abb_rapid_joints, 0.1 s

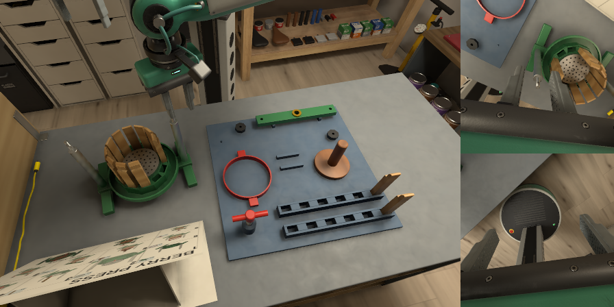R joints 93 42 -80 132 -80 97 -89, 401 -136 330, 0 0 -100, 0 -100 0, 110. L joints 106 42 -107 103 100 -82 -72, 584 202 287, 0 0 -100, 76 -65 0, 34. Torso joints 757. Base. Camera 922 426 684, -53 -18 -83, -30 95 -2
T_ROB_R: MoveAbsJ [93.3,41.9,-80.1,131.5,-80.1,97.4,-89.5], vmax, fine, tool0;
T_ROB_R: g_MoveTo 110.0;
T_ROB_L: MoveAbsJ [105.8,42.1,-106.6,102.6,100.4,-81.7,-72.1], vmax, fine, tool0;
T_ROB_L: g_MoveTo 33.8;
Set_torso [757.4];
Set_base [0.0,0.0,0.0];

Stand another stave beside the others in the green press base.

T_ROB_R: MoveAbsJ [93.3,41.9,-80.1,131.5,-80.2,97.4,-89.5], vmax, fine, tool0;
T_ROB_L: MoveAbsJ [107.2,50.2,-108.1,104.5,99.9,-83.0,-68.3], vmax, fine, tool0;
Set_base [0.1,-0.1,0.0];
